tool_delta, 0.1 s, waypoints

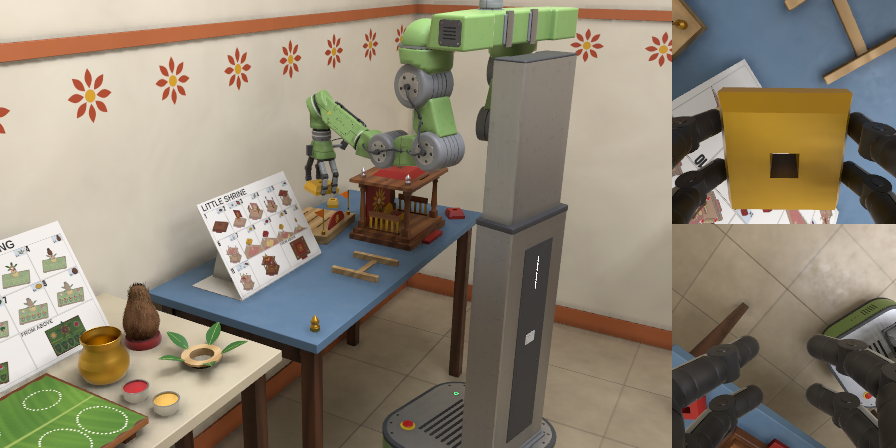R 697 655 2380, 0 100 0, 20 0 -98, 30, tips 19 -23 147, 18 23 147, -18 23 146, -18 -23 146. L -45 635 2086, 0 100 -1, 46 0 -89, 75, tips 19 45 147, 18 -45 147, -18 -45 147, -18 46 147. Base. Camera 895, 0 34 94, 100 0 0

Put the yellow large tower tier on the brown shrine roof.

R500500500500500499501t500500500i500501500m500500500r500500500 L551482472500501513485t500487499i500520498m500520498r500479498 B501500500
